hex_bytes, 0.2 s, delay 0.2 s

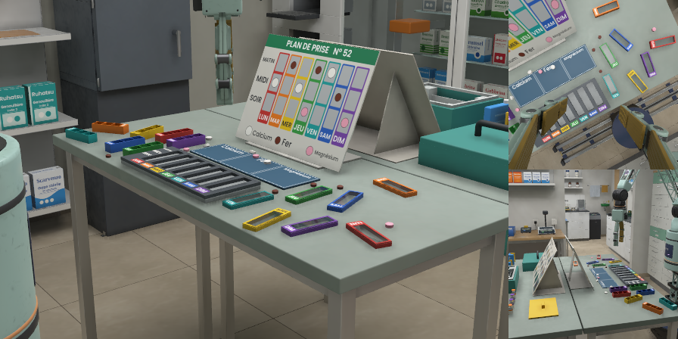R -65 321 1582, 1 100 -2, 1 -2 -100, 120. Base. Camera 546, 0 30 95, 100 1 0

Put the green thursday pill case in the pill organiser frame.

66C6698F97F27F794A516800800800
